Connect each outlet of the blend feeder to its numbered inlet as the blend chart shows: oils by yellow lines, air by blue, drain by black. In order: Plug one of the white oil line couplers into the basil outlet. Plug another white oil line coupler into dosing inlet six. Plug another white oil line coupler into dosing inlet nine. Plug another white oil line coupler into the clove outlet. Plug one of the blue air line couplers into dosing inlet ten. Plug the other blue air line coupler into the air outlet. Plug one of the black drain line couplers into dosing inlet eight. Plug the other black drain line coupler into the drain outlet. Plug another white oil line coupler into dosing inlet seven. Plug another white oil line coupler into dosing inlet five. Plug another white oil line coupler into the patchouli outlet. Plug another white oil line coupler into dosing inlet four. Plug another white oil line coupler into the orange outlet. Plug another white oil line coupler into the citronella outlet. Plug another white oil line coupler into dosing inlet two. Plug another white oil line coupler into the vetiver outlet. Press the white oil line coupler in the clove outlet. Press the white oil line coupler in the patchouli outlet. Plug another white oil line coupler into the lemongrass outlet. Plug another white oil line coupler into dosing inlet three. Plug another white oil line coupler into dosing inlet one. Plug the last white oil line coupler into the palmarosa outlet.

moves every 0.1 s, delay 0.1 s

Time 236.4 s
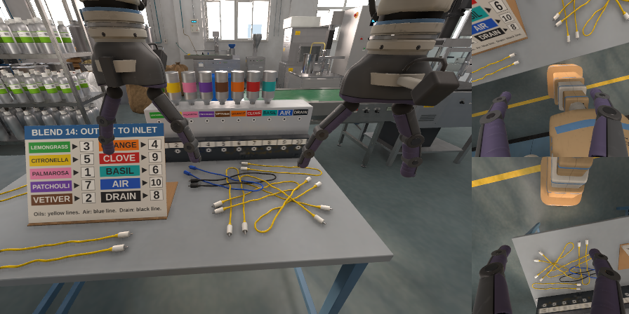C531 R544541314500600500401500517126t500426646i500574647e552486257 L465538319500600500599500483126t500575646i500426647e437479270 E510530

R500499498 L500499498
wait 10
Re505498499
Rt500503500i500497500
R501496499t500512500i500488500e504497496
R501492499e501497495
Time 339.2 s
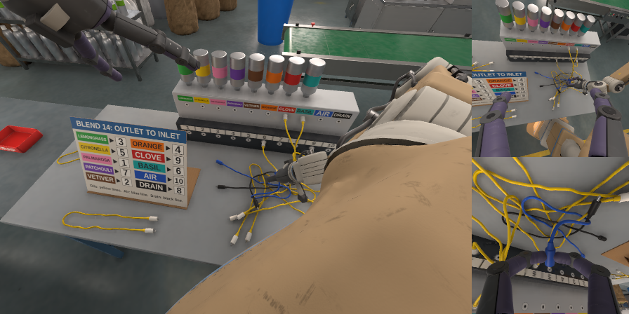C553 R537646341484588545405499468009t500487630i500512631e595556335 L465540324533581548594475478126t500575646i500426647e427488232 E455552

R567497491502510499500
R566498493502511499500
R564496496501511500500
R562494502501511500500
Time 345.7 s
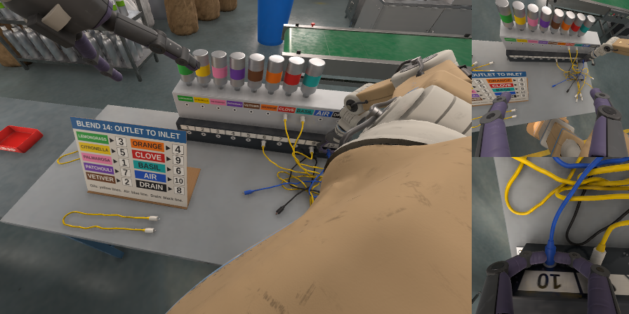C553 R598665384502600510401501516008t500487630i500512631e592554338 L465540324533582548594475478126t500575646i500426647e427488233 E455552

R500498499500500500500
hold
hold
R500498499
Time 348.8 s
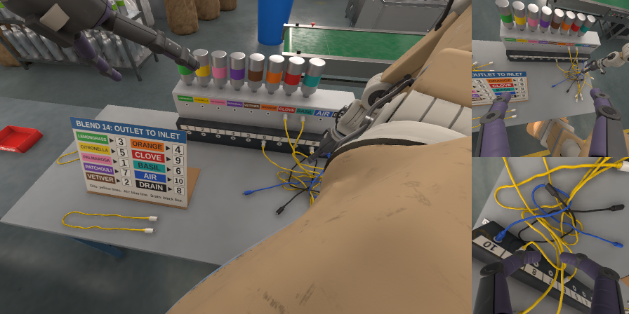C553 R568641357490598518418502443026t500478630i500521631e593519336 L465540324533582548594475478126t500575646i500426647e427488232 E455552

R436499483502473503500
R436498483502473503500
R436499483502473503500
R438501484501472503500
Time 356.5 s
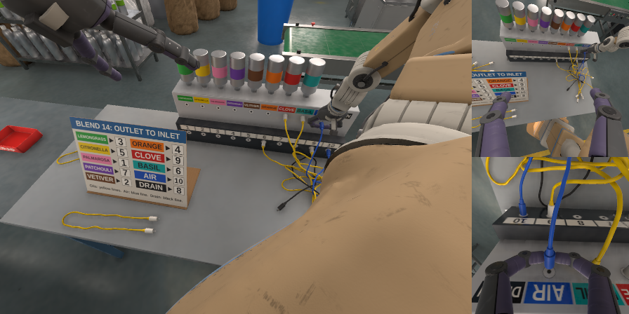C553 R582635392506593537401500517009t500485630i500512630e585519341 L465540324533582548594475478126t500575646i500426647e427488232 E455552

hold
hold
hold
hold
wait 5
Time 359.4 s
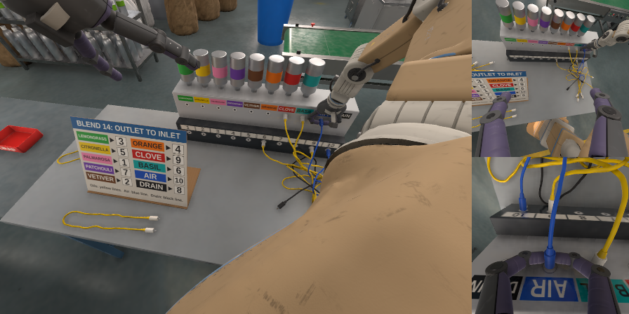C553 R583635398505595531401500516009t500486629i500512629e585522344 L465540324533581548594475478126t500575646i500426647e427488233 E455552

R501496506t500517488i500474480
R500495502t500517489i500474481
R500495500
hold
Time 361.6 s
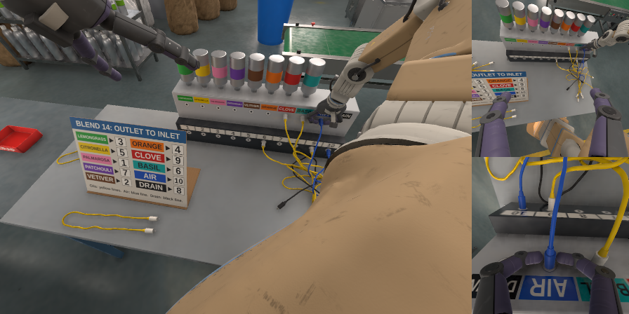C553 R583635397505595531401500516022t500480629i500518630e585522343 L465540323533582548594475478126t500575646i500426647e427488232 E455552

Rt500500501
hold
R499496494
R496489477501496500500
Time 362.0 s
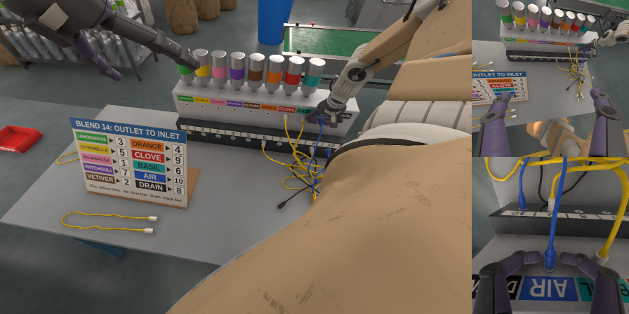C553 R583635397505595531401500516026t500478630i500521631e585522343 L465540323533582548594475478126t500575646i500426647e427488232 E455552

R492483459501490500500
R489485450501481500500
R486493451500472500500
R482500453500467500500
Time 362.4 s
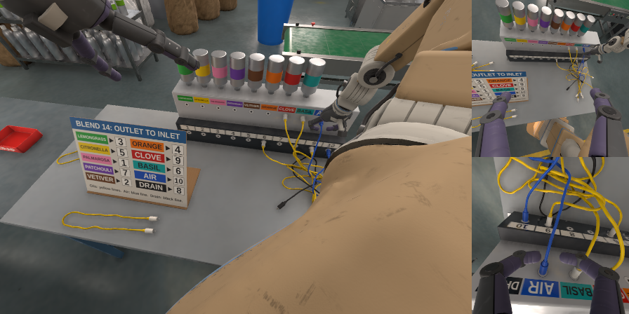C553 R579630381499594533400500497026t500478630i500521631e584512339 L465540323533581548594475478126t500575646i500426647e427488232 E455552

R478504456500466500500e500499499
R474507457500466500500e501504502
R471507458500466500500e503508502
R470507458500466501500e504511502
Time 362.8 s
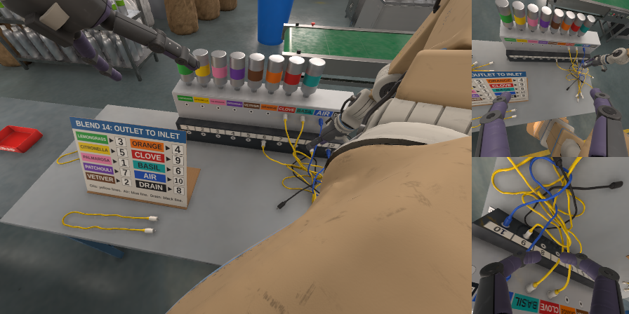C553 R569633363485595529413501450026t500478630i500521631e585510338 L465540324533582548594475478126t500575646i500426647e427488232 E455552

R471507459500466501500
R470508460500466501500
R470508461500466500500
R471508460500466500500
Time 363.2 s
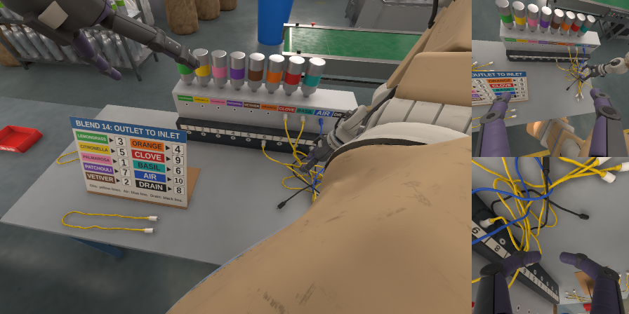C553 R556636347472594518447501416026t500478630i500521631e586514339 L465539324533581548594475478126t500575646i500426647e427488232 E455552

R472510462500466501500
R476516468500466501500
R482522475500467500500
R488531484500467500500
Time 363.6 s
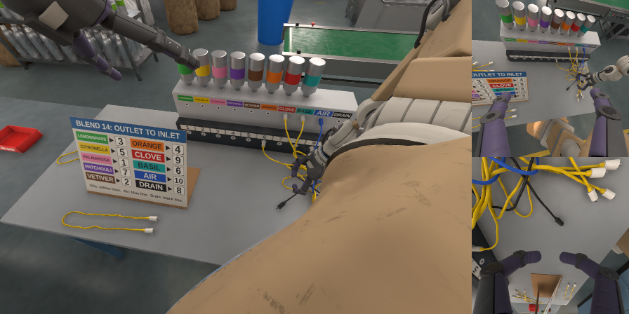C553 R545643332467594503493501400026t500478630i500521631e589523340 L465539324533581548594475478126t500575646i500426647e427488232 E455552

R493540491500466500500
R497546497500469500500
R499546499500473500500
R500528499500484499500
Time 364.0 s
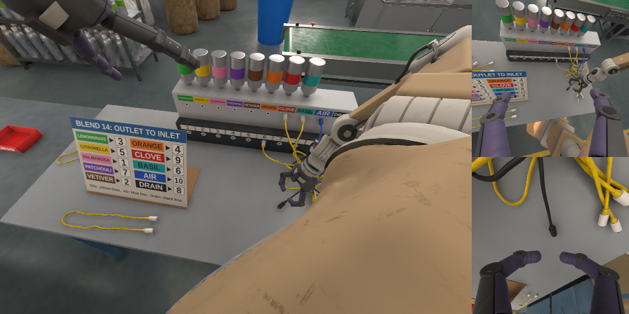C553 R542661329468594488538501408026t500479630i500521631e595545337 L465539324533581548594475478126t500575646i500426647e427488232 E455552

R500510498
hold
hold
R501502497503498495500
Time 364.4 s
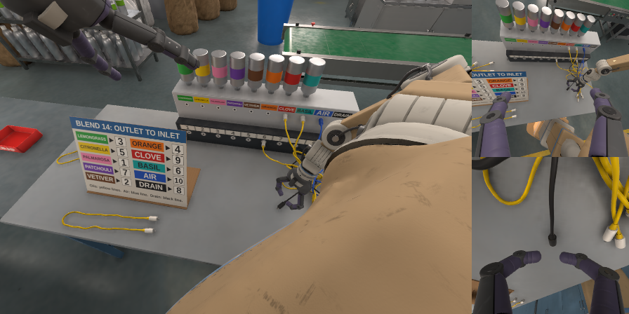C553 R542666329470594484547500412026t500479630i500521631e596555334 L465539324533581548594475478126t500575646i500426647e427488232 E455552

R501506495506496490500
R500508494507495488500
R500509494507495487500
R500509495508495487500
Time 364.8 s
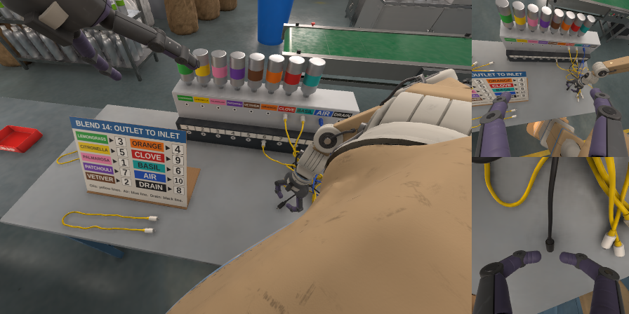C553 R543669328483598490552500415026t500479630i500521631e595561333 L465539324533582548594475478126t500575646i500426647e427488232 E455552

R499508497508495488500
R499505499505497493500
hold
R500499498500500499500
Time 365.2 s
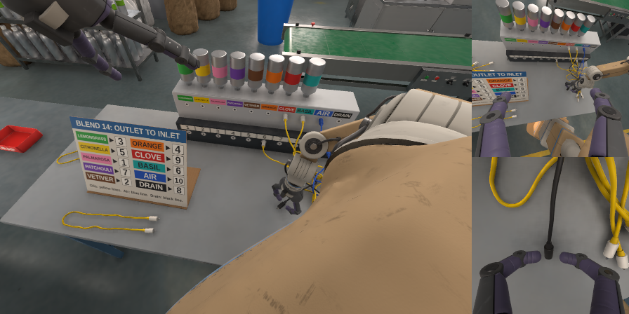C553 R543672327496600498557501418026t500479630i500521631e592571331 L465539324533582548594475478126t500575646i500426647e427488232 E455552

hold
hold
R501501499
R501503499
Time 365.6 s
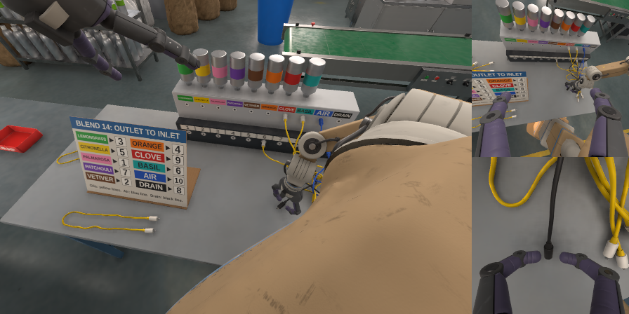C553 R543673327497600498557500418026t500479630i500521631e591572331 L465539324533582548594475478126t500575646i500426647e427488232 E455552

R501507499
R501510499
R500509498
R500504498
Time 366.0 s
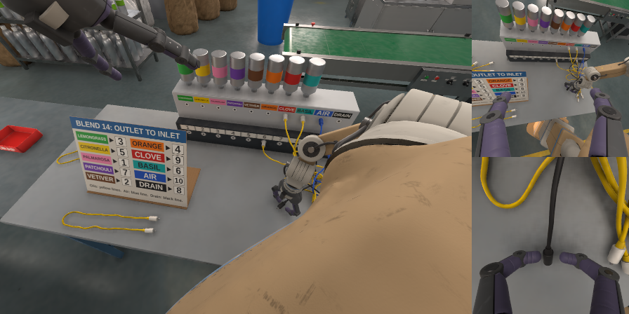C553 R543676327497600498557500418026t500479630i500521631e591573330 L465539324533581548594475478126t500575646i500426647e427488232 E455552

hold
R500499499
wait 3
Rt500506500i500495500
hold
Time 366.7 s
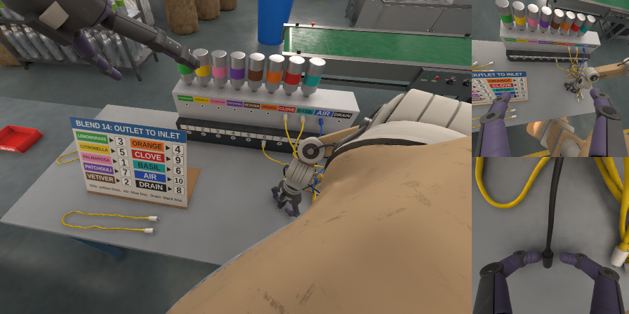C553 R543677327497600498557500418026t500479630i500521631e590574330 L465539324533581548594475478126t500575646i500426647e427488232 E455552

Ri500495500
Rt500503500i500495500
Ri500495500
Rt500502500i500495500
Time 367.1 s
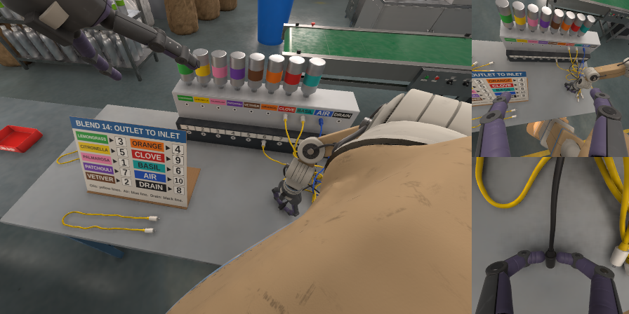C553 R543677327497600498557500418014t500485630i500515631e590574330 L465539324533581548594475478126t500575646i500426647e427488232 E455552

Rt500501498i500494497
Rt500509493i500484489
Rt500516488i500475480
Rt500517488i500474480
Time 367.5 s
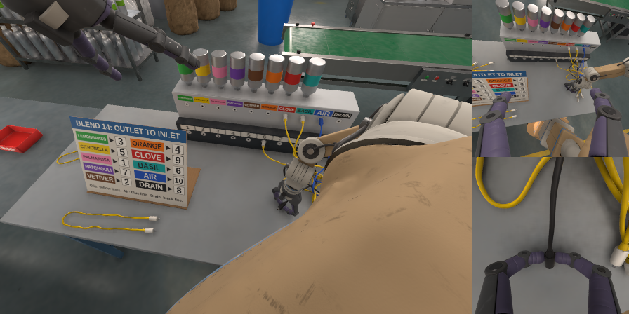C553 R543677327497600498557500418010t500485629i500512629e590574330 L465539324533581548594475478126t500575646i500426647e427488232 E455552

Rt500518489i500474482
Ri500475484
hold
Ri500474483
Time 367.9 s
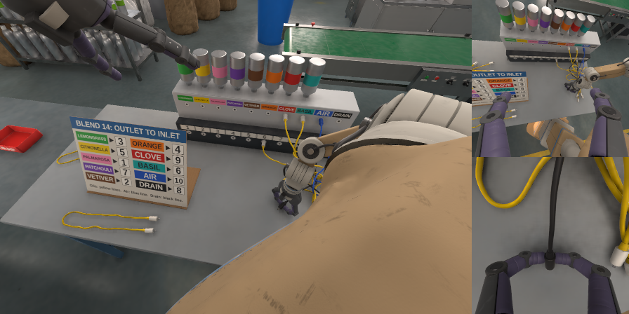C553 R543677327497600498557500418008t500487628i500512628e590574330 L465539324533581548594475478126t500575646i500426647e427488232 E455552

hold
R500495499500501500500
R499477500500504500500
R499460503500508501500
R499463506499517502500
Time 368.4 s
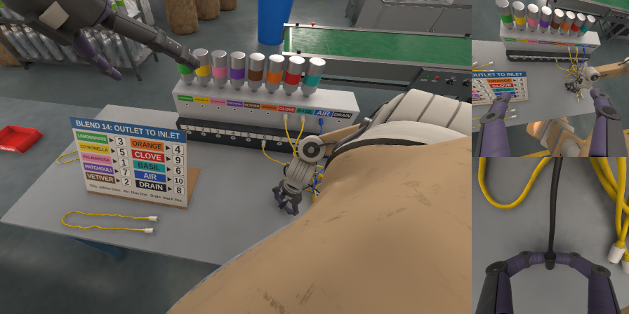C553 R543674328497600498555500416008t500487628i500512629e591572331 L465539324533582548594475478126t500575646i500426647e427488232 E455552

R498475510498526504500
R497484515498531505500
R497488519499531505500
R496491523499531505500
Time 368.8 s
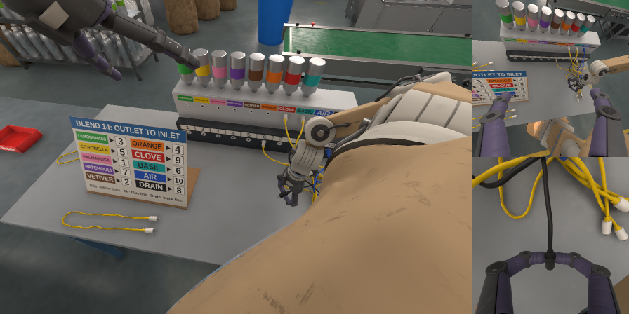C553 R542662332491600498524501403008t500487628i500512629e594561334 L465539324533581548594475478126t500575646i500426647e427488232 E455552

R495493525500531506500
R495494525501531506500
R495494526502532505500
R494494525502531505500
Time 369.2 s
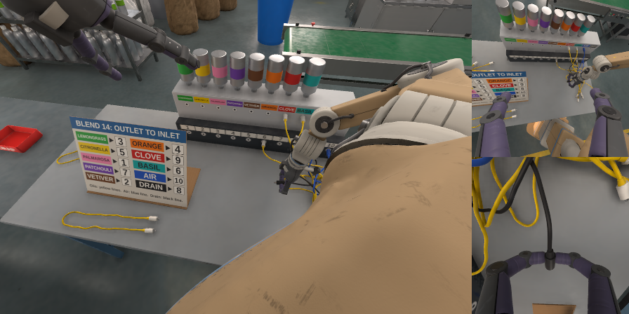C553 R540660343484599504478500402008t500487628i500512629e594556335 L465539324533581548594475478126t500575646i500426647e427488232 E455552

R494494525503531505500
R494493525503531504500
R494493525504531504500
R495494525505532504500
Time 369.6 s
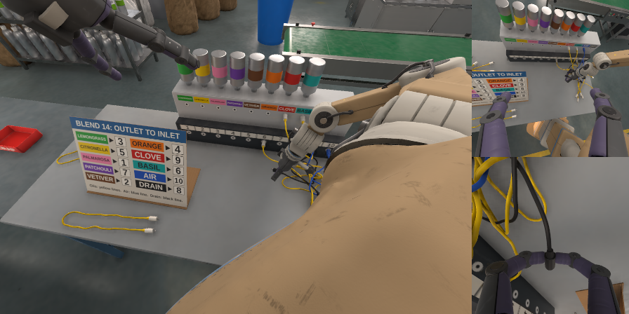C553 R537658354482597515438500421008t500487629i500512629e594556336 L465539324533581548594475478126t500575646i500426647e427488232 E455552

R496495524505531503500
R499497525505532503500
R502499524505531502500
R505501523505531501500
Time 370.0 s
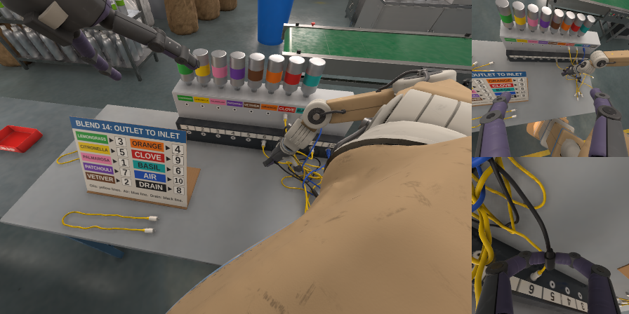C553 R536656366487595529410500457008t500487629i500512629e593561335 L465539324533581548594475478126t500575646i500426647e427488232 E455552

R508502522505531501500
R511503522506532500500
R513505520506530499500t500518488i500473481
R518506513504519499500
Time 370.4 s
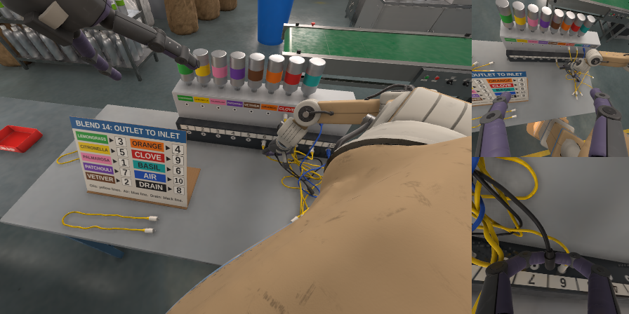C553 R540658376500592538400500501008t500487629i500512629e588570334 L465539324533581548594475478126t500575646i500426647e427488232 E455552

R523506506
R527506502
R527506500500500500500
R527507500
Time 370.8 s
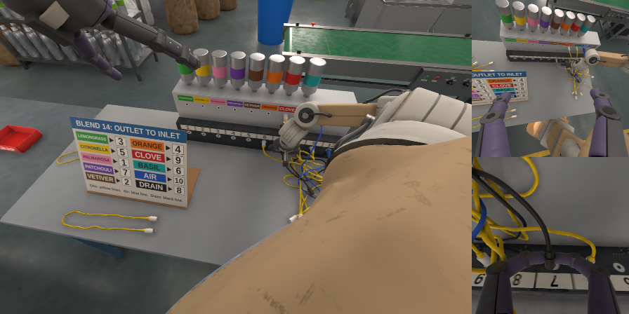C553 R548661381508591541402501518008t500487629i500512629e589570333 L465539324533581548594475478126t500575646i500426647e427488232 E455552

R526507501
R527507502
R525507501
R517504500
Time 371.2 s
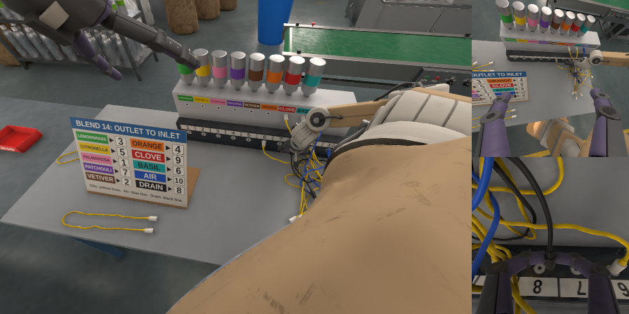C553 R559664382509591540402501519008t500487629i500512629e593565333 L465539324533581548594475478126t500575646i500426647e427488232 E455552

hold
hold
hold
hold
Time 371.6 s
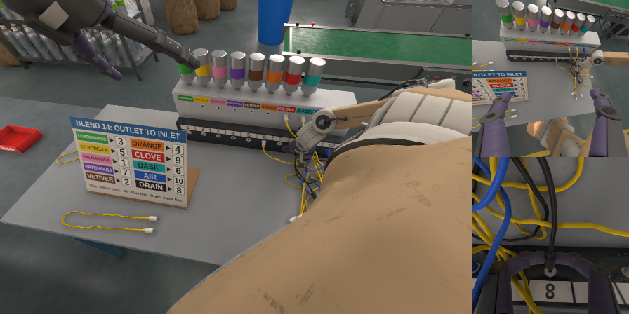C553 R563666383509591540402501519008t500487629i500512629e594564332 L465539324533581548594475478126t500575646i500426647e427488232 E455552

R501499500
R502500503
R502500506499500501500
R501499506
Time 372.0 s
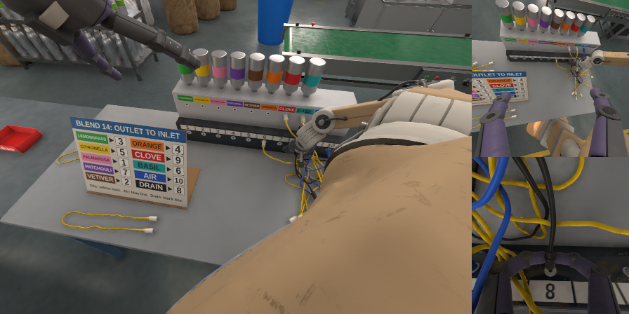C553 R563666384509591540402501519008t500487629i500512629e594565332 L465539324533581548594475478126t500575646i500426647e427488232 E455552

R501498506
R502498505
R502498505
R502498507
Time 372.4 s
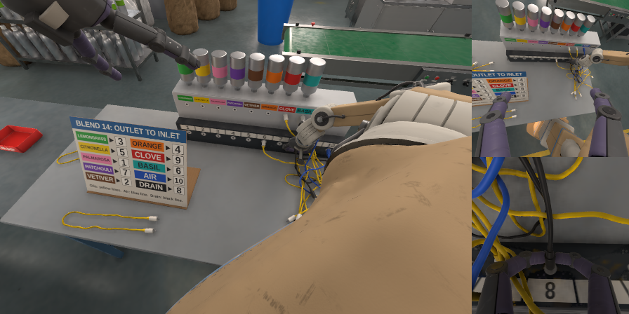C553 R564666387508592539402500520008t500487629i500512629e593566333 L465539324533581548594475478126t500575646i500426647e427488232 E455552

R502498508
R503498510
R503497510
R503497510
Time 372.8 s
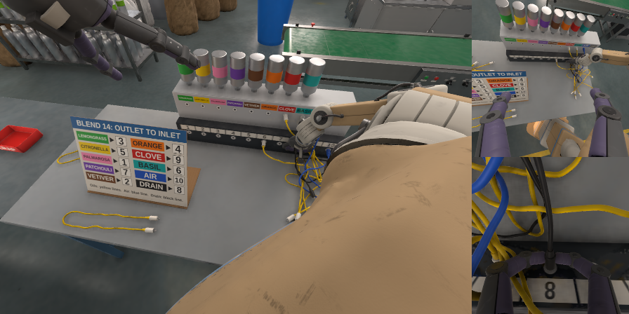C553 R564667389508592539402501519008t500487628i500512628e592567334 L465539324533581548594475478126t500575646i500426647e428488233 E455552

R502497505501499500500
R501497501
R501497500
R501498500
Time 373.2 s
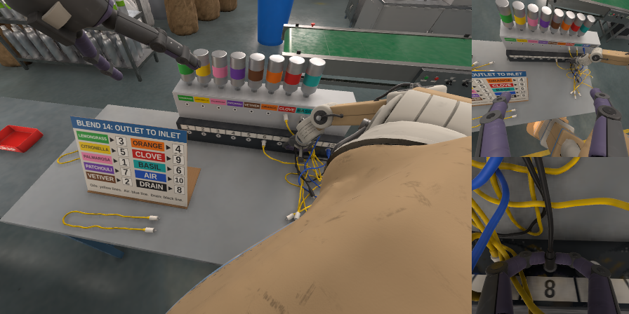C553 R564666390508591540402501519008t500487628i500512628e593567334 L465540324533582548594475478126t500575646i500426647e428488233 E455552

hold
hold
R500498498500500500500
hold
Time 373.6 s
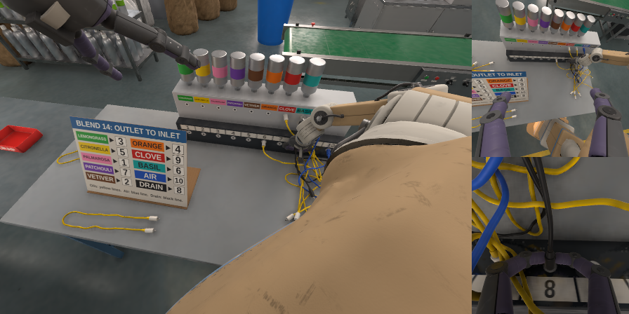C553 R564666389508591540402501519008t500487628i500512628e593566333 L465539324533581548594475478126t500575646i500426647e427488232 E455552

hold
hold
R500498498500500500500
hold
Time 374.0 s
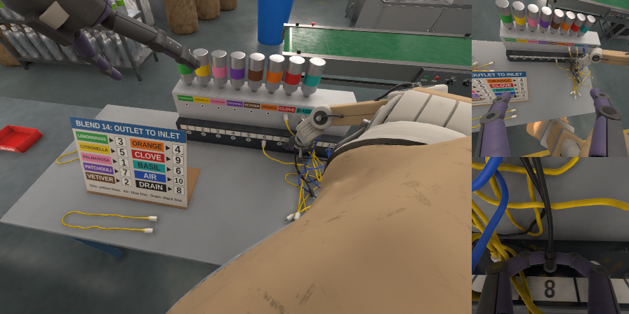C553 R564666389509591540402501520008t500487629i500512629e592566333 L465539324533581548594475478126t500575646i500426647e427488232 E455552

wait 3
Rt500511493i500481489
Rt500500499i500497498
Rt500492502i500508502
Rt500491502i500510502
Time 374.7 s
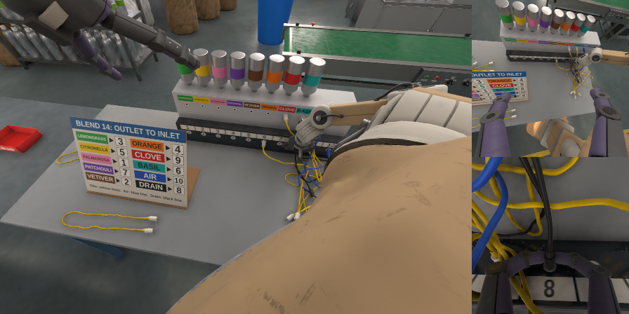C553 R564666389509591540402501520010t500485629i500512629e592567333 L465539324533581548594475478126t500575646i500426647e427488232 E455552

Rt500492502i500510502
Rt500494501i500505501
Ri500501500
Rt500496500
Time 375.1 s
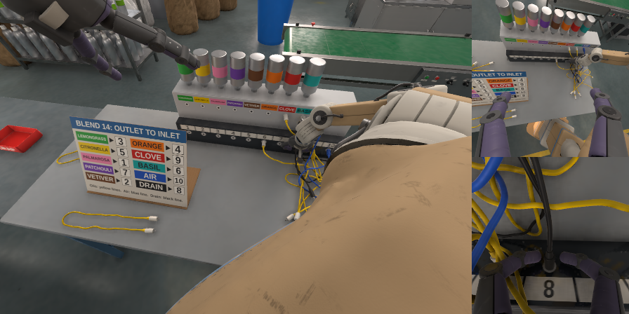C553 R564666389509591540402501520027t500478630i500522631e592567333 L465539324533581548594475478126t500575646i500426647e427488232 E455552

Rt500497500
hold
R501498499500499501500t500499500e498494505
Re497490508
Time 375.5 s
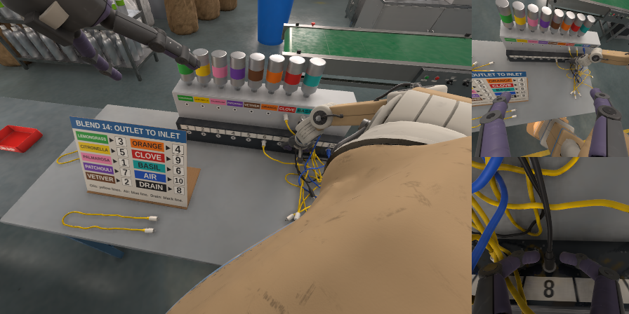C553 R564666388509591540402501520028t500477630i500521631e592567333 L465539324533581548594475478126t500575646i500426647e427488232 E455552

Re496491508
Rt500499500e495491508
Rt500500501e495491508
Re495492508
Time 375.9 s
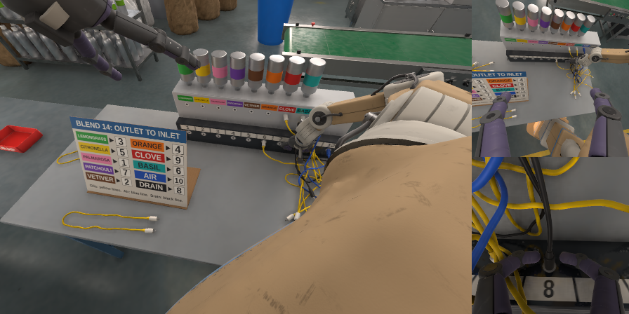C553 R564667389509591540402501519028t500477630i500521631e591563336 L465540324533582548594475478126t500575646i500426647e427488232 E455552

R498495496
R488480485
R478465473t500499500
R473458465t500500499
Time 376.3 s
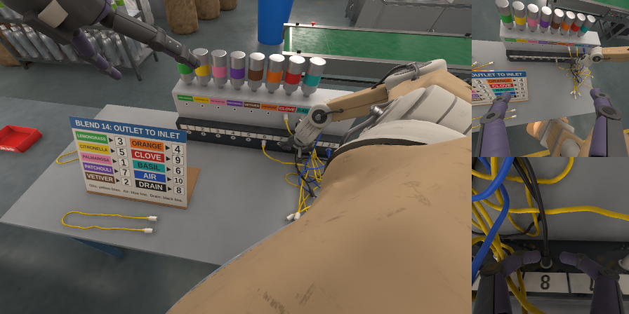C553 R560661385508591540402501519027t500478630i500521631e590558338 L465539323533582548594475478126t500575646i500426647e427488231 E455552

R475460461500498500500t500501500
R485466462500493500500t500501500
R495474466499486500500
R500482475498477500500
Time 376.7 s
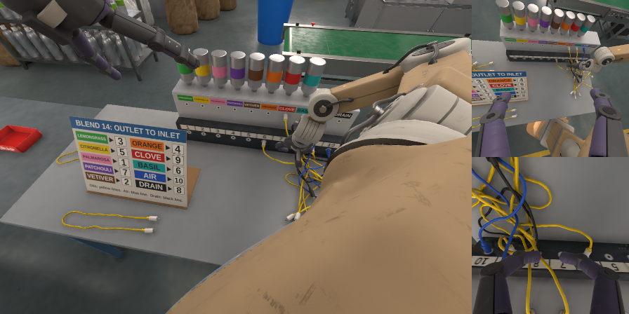C553 R552647370505591541401500513026t500478630i500521631e593549339 L465539324533581548594475478126t500575646i500426647e427488232 E455552

R501488482498471500500
R501490487498467500500e507466493
R500490488498467500500e506470492
R500490489498467500500e502476494
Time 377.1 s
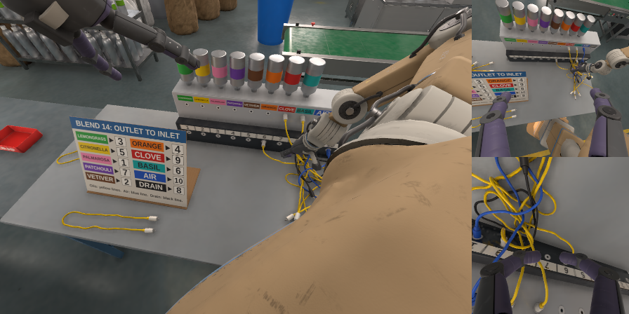C553 R552643363490592537404501472026t500478630i500521631e596535337 L465540324533581548594475478126t500575646i500426647e427488232 E455552

R502492488498467500500
R503492488498467500500
R503493488499468499500
R504495489499468499500
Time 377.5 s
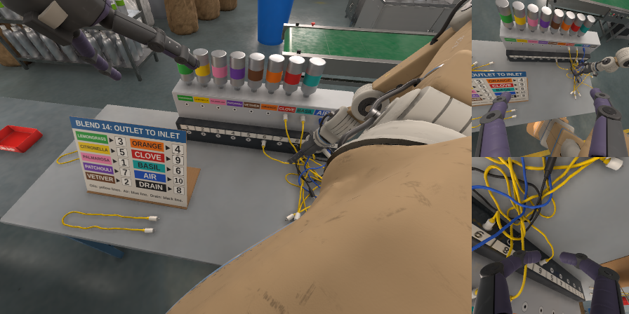C553 R553640358476593526427501431026t500478630i500521631e596525334 L465539324533581548594475478126t500575646i500426647e427488232 E455552

R505496490499468499500
R506497489499468499500
R507497489499468498500
R507498489499469498500
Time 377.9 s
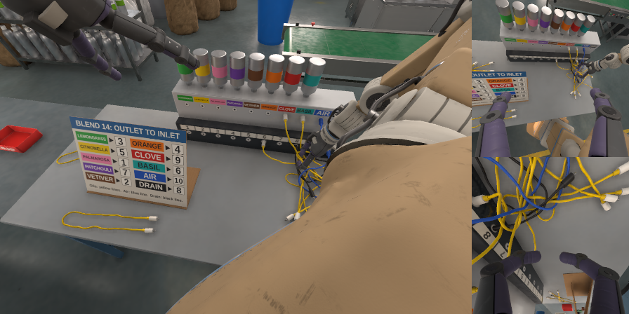C553 R555639354468594512467501406026t500478630i500521631e596521334 L465539324533582548594475478126t500575646i500426647e427488232 E455552

R508499489500468498500
R509500489500467498500
R508500490500468498500
R508500489500469498500
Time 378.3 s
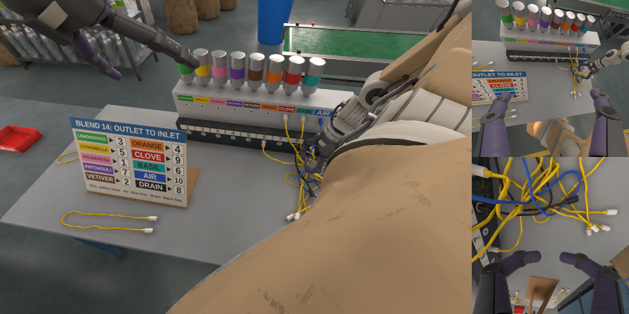C553 R558639350469595496513500401026t500478630i500521631e594520335 L465539324533581548594475478126t500575646i500426647e427488232 E455552

R508501490501468498500
R508501490501468498500
R508502490501469498500
R507503490501468498500
